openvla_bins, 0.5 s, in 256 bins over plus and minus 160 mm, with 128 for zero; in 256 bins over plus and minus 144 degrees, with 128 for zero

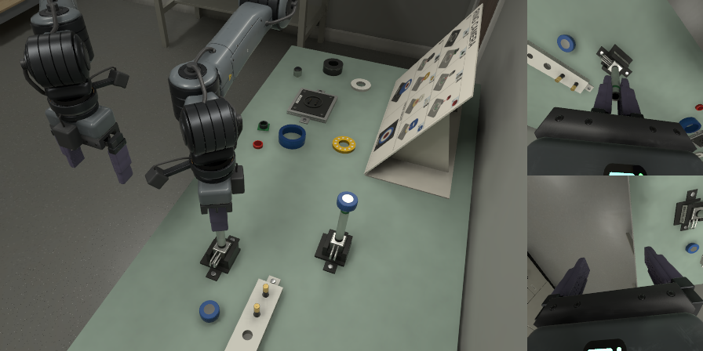R -287 -17 734, 0 70 72, 92 28 -26, 94. L -78 76 735, -1 70 72, -11 -71 69, 15. Base. Camera 1563, 0 -70 -72

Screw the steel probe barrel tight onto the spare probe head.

128 128 128 128 128 128 255 128 128 128 128 168 169 20 128 128 128
